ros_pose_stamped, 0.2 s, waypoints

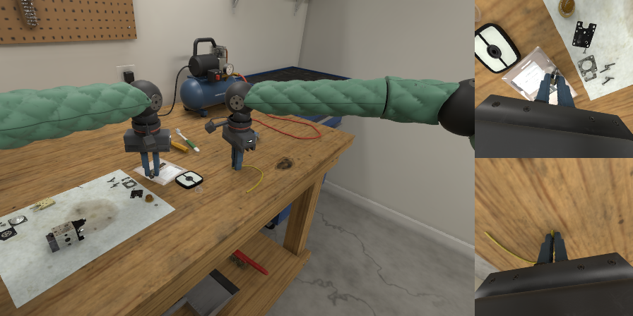R 803 242 12, 0 0 -100, 88 47 0, 5. L 753 483 17, 0 0 -100, -7 100 0, 14. Camera 121 306 430, 86 -8 -50, -6 -100 6
right_pose: {position: {x: 0.8027, y: 0.2418, z: 0.0120}, orientation: {x: 0.514, y: 0.858, z: 0.000, w: 0.002}}
right_gripper: {position: 0.0054}
left_pose: {position: {x: 0.7530, y: 0.4831, z: 0.0168}, orientation: {x: -0.033, y: 0.999, z: 0.001, w: 0.001}}
left_gripper: {position: 0.0144}

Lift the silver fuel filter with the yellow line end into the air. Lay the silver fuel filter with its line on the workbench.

right_pose: {position: {x: 0.8019, y: 0.2422, z: 0.0211}, orientation: {x: 0.514, y: 0.858, z: 0.000, w: 0.002}}
right_gripper: {position: 0.0000}
left_pose: {position: {x: 0.7528, y: 0.4828, z: 0.0255}, orientation: {x: -0.033, y: 0.999, z: 0.001, w: 0.001}}
left_gripper: {position: 0.0110}
